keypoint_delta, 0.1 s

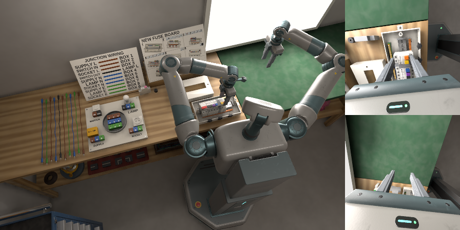R 544 1170 981, 0 100 0, 25 0 -97, 56. L 284 1302 795, 0 100 0, 28 0 -96, 56. Base. Camera 1408, -3 88 47, 100 3 0

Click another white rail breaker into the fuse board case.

R499500500501500500501500500 L445488513512499505487500496 B500500500
